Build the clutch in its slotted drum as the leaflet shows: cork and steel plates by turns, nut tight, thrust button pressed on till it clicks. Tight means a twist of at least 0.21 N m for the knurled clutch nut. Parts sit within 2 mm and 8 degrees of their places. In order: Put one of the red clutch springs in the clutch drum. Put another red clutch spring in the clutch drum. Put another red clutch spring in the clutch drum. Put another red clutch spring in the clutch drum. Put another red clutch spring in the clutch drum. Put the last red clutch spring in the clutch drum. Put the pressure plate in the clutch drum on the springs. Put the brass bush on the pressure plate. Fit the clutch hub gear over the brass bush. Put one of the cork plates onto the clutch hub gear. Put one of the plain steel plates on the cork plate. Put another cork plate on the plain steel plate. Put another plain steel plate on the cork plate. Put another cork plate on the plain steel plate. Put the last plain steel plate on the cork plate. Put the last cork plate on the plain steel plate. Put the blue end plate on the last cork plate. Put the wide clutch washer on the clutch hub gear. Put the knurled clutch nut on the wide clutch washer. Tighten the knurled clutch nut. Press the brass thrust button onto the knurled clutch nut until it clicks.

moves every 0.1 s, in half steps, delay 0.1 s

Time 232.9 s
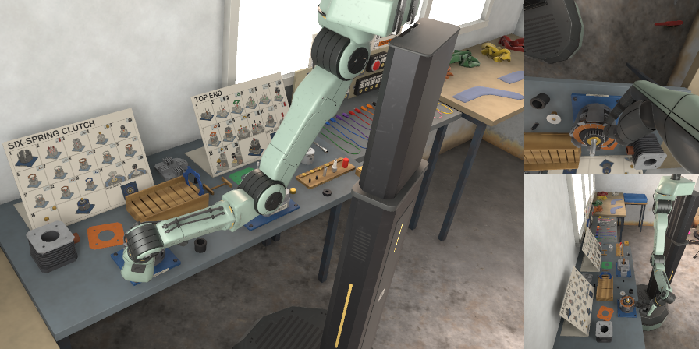C535 R438765529481534592486592463000t519545648i522568651m508554576r486552568e516714539

R501496488t500496500m500500505r500498507
R502498494m500499505r500497508
Rm500499509r500498508
Rm499500505
R500500500t501499500m499502505r500500503
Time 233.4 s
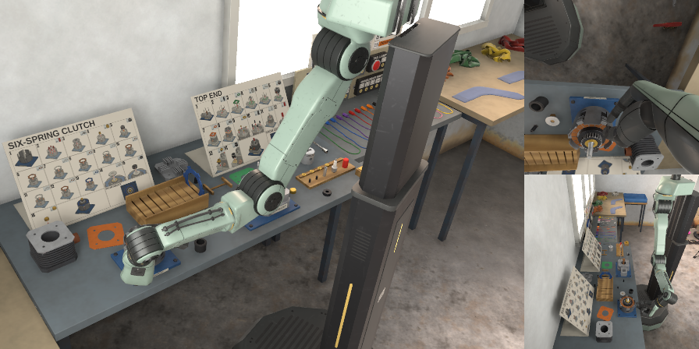C535 R438765526481534592486592463002t519541648i521572651m508553584r486548577e515714538

R500496500m500500503
R500480500m500500502r500500501
R500460504498500502500m500499502
R505450518494502504500m500499502
R513450537489506509500
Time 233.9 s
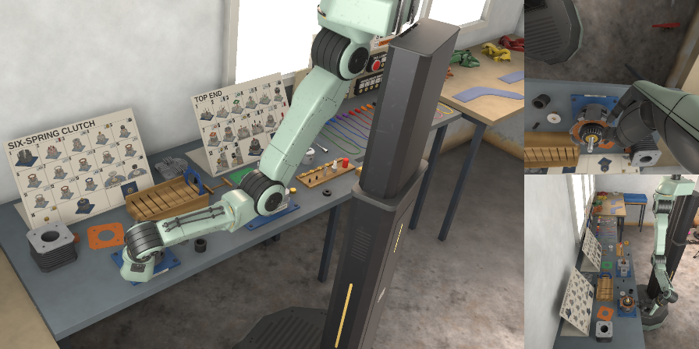C535 R438760527481535592485591462003t519540648i521572651m508553588r486548579e516714538

R517464557483510513500
R520480573481512516500
R523488580479512516500
R525488588475514518500
R528486594474516522500
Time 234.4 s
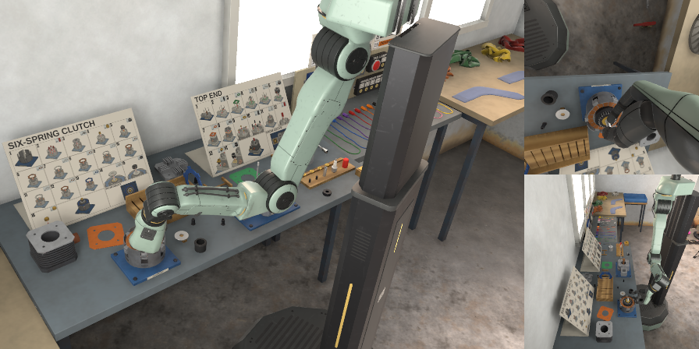C535 R444752544483550585469579447002t519540648i521572651m508552590r486548579e530724556

R530486598472516522500
R530486598472514522500
R530488598474514522500
R528488594474514520500
R527488586475514518500
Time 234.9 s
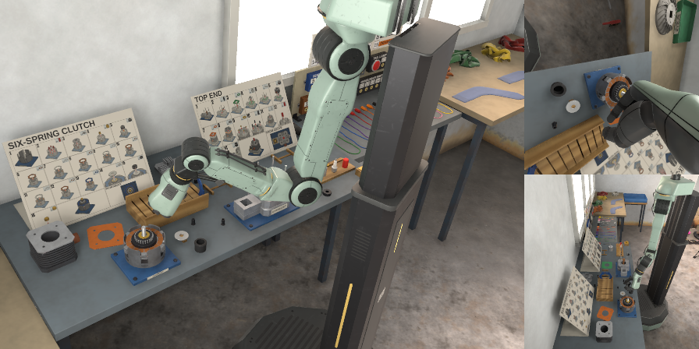C535 R452749571481569570447553434002t519540648i521572651m508552590r486548579e551729570

R524490578479512518500
R522492570481512518500
R521492566481512516500
R519492565483510513500
R519492563483508513500
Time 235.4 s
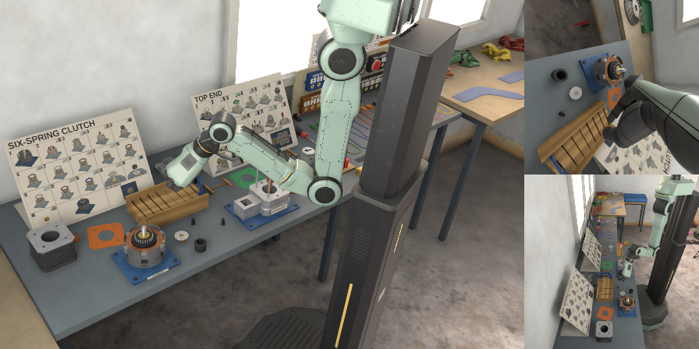C535 R458747591476580556432528432002t519540648i521572651m508552590r486548579e565729570

R519494563483510513500
R519492563483510515500
R521492560483510513500
R521494560483510513500
R519494563483510513500
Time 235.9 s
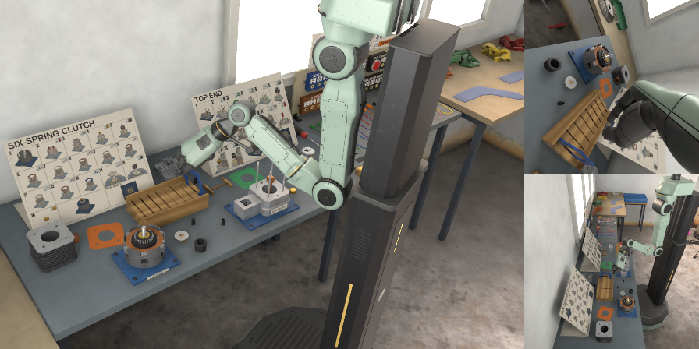C535 R463745607469585543424505435002t519540648i521572651m508552590r486548579e567729565

R517500559485510511500
R514522547489508509500
R511544531493504507500
R505546514496502502500
R502538502
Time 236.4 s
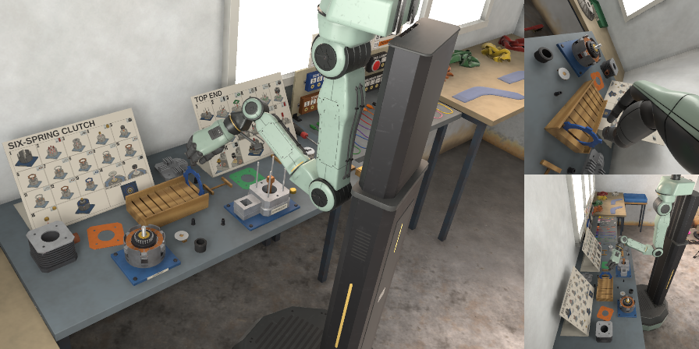C535 R467750620463587534421490440002t519540648i521572651m508552590r486548579e566729563

R500522500
hold
hold
R500502500
R500516500
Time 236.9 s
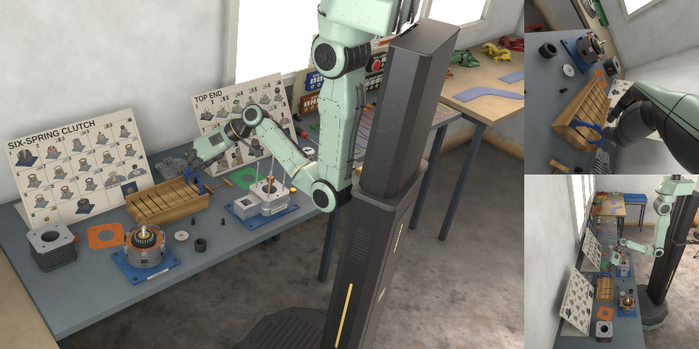C535 R467754620464587534420490440002t519540648i521572651m508552590r486548579e567729562

R500530500
R500534500
R502528500
R502516500
R500504500
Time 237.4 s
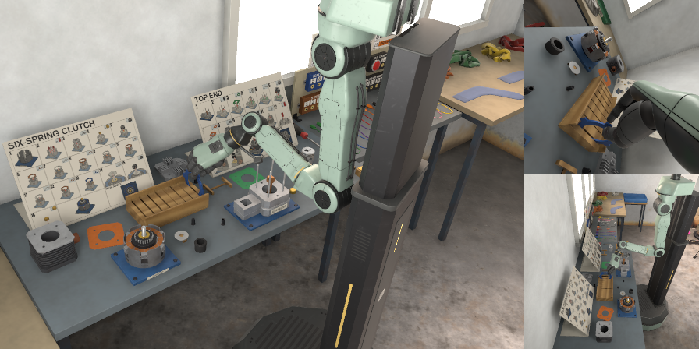C535 R467762620464587534420490440002t520540648i521572651m508552590r486548579e568728561

hold
Ri501497500
Rt500504501i501493500
hold
Rt500504500i501493499
Rt500506499
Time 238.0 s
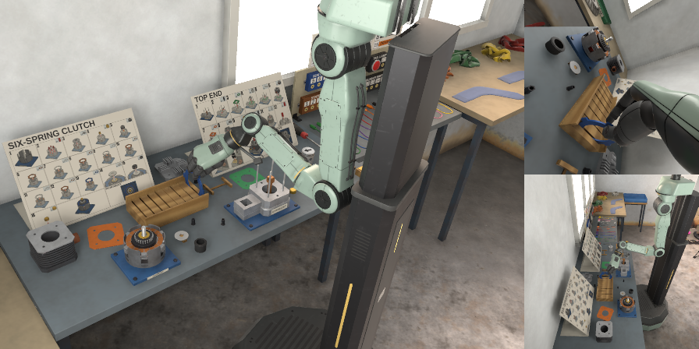C535 R467762620464587535420490440000t520543649i522566651m508552590r486548579e568728561

Rt500504500
Rt501508498i501492498m500500499r500500499
Rt501514495i502485494m500500496r500500496
Rt502520492i504478491
Rm500500496r500500496
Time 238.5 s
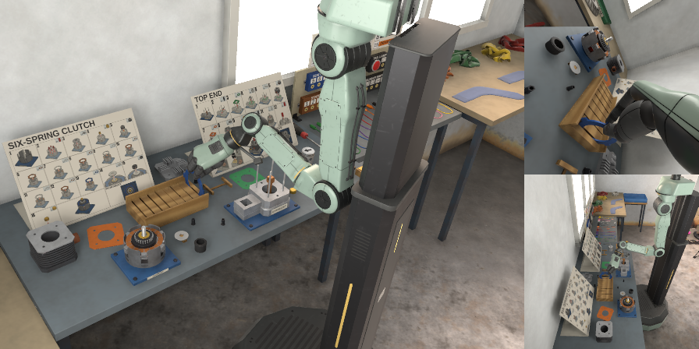C535 R467762620464587535420490440000t520546649i522563650m508552587r486548577e568728561

Rt502521492m500500496r500500497
R500496500m500500496r500500497
R500480500m500500496r500501497
R500458500m500500496r500501497
R500436500
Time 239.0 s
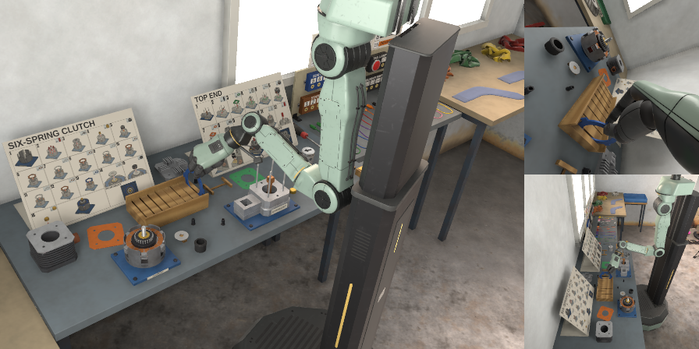C535 R467759620464587534421490440000t520546649i522563650m508552581r486549572e567728562

R500422500m500500496r500501497
R500416496502500500500
R495418488506500498500
R487450469511496491500m500502499r500501498
R482486453517494487500
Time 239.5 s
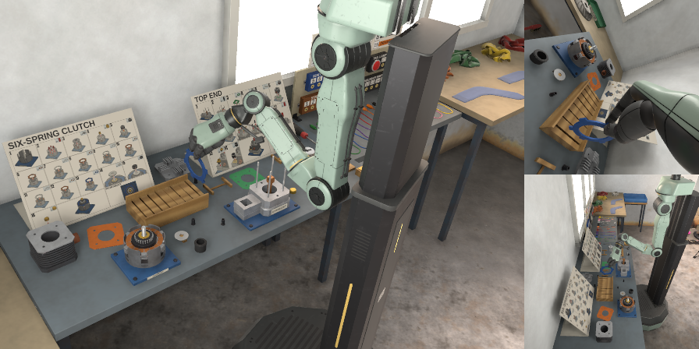C535 R466738618465586538421494440000t519546648i522563650m508552577r486550569e563729567

R482500445521494486500
R481500443521496488500
R482502445521494488500
R482504445521494488500
R482506445521494488500
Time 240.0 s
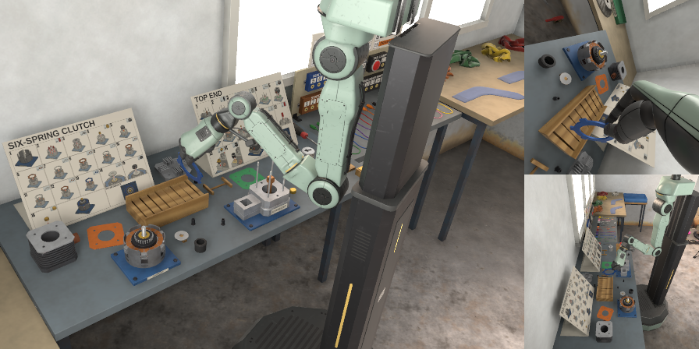C535 R462738605473581551424515437000t519546648i522563650m508554576r486551567e564729569

R482506445521494486500
R481506443521494486500
R479506443521494486500
R481506441521494486500
R479506436523492486500t504520493r500501500
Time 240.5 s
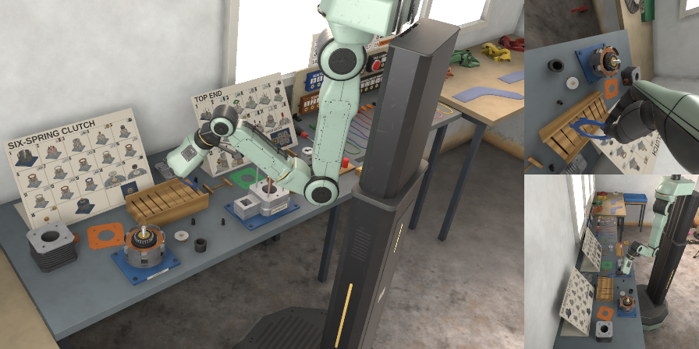C535 R457739590480572567430538439000t519546648i522563650m508554576r486551567e558729571

R476508432525492484500
R474510428529492482500
R471510420532492479500
R471512412534492477500
R471512410534490477500
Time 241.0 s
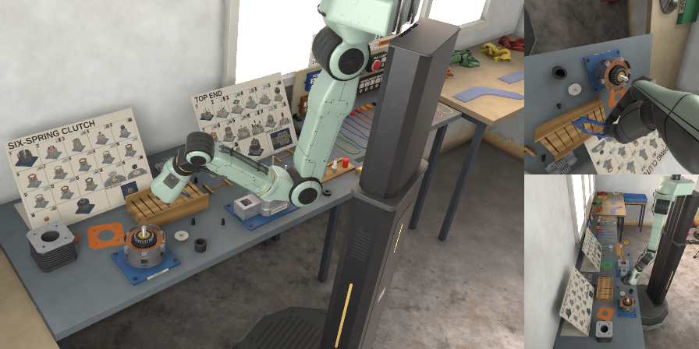C535 R449741569486551585445567451000t519546649i523563650m508554576r486552567e539727563

R473512412532490479500
R473510418530492479500
R476510426529492482500
R476510432527492482500
R481510437525492484500
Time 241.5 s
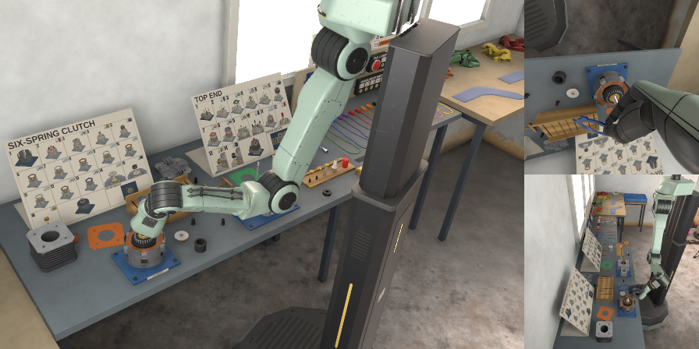C535 R443743548487527595462588470000t519546649i523563650m508554576r486552567e525721549

R483512443523494486500
R484516447519494486500
R487528459515494489500
R492552477507496493500t504522492i503481492
R497566492502498498500
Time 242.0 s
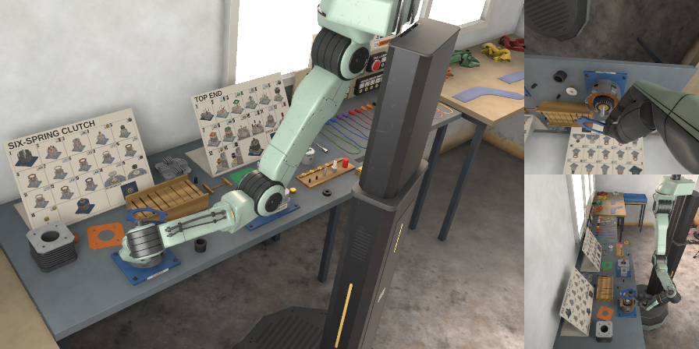C535 R437748533484507598476597489000t519545649i523563650m508554576r486552567e514712535

R500558500
R500538500
R500516500
hold
hold
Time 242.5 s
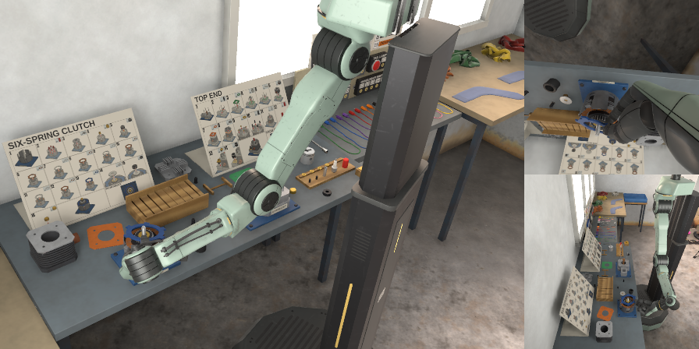C535 R437760532484506598477597490000t520545649i522563650m508554576r486552567e513710533

hold
R502500502506496498500
R502502502512492495500
R502504502513488493500
R502506502511488493500
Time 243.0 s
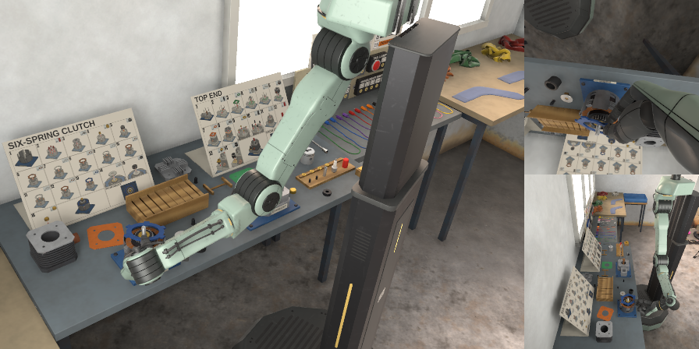C535 R437760532481503598479598493000t520545649i522563650m508554576r486552567e513710532

R504514502508494495500
R502522500502498498500
R500518500496500500500
R500508500490500499500
R502502500486500497500
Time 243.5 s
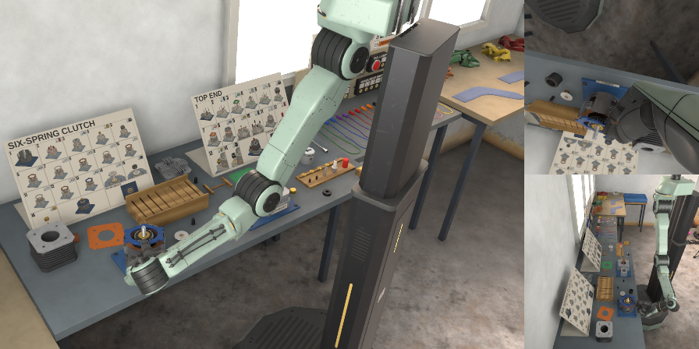C535 R437765532475501597483598495000t520545649i522563650m508554576r486552567e514711532

R502498500486500499500t503517494i502485494
Rt501506498i501495498
Rt500499500i500501500
hold
Rt500499500
